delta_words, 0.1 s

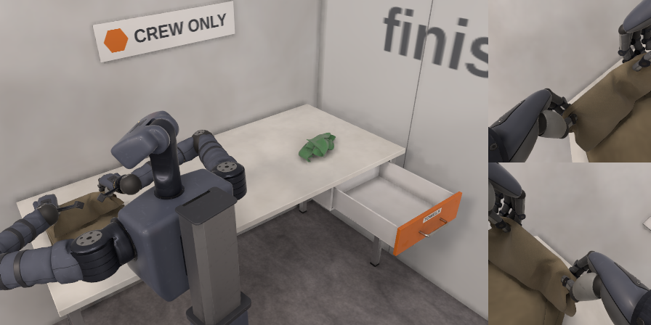R -572 931 1346, -34 88 32, -64 -47 61, 0, tips 26 50 119, 18 65 126, 4 57 124, -13 54 122, -27 55 109. L -726 931 1239, -21 88 42, 40 47 -79, 0, tips 24 -50 120, 22 -66 127, 3 -55 124, -13 -53 121, -28 -54 109. Base. Camera 1877, -2 51 86, 100 4 0

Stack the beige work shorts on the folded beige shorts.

R right 7 down 13 near 11t496526483i501470488m501491496r500500500l500500500 L right 7 down 13 near 11t498471481i497533486m501508496l500500500
